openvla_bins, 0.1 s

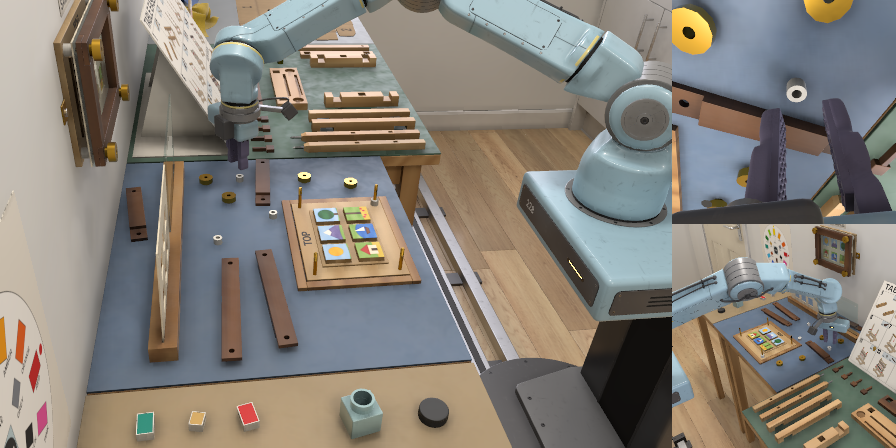R -170 -112 1204, -6 83 56, -63 -46 62, 23. Base. Camera 640, 6 -82 -56

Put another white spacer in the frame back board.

128 131 130 128 128 128 81 128 128 128
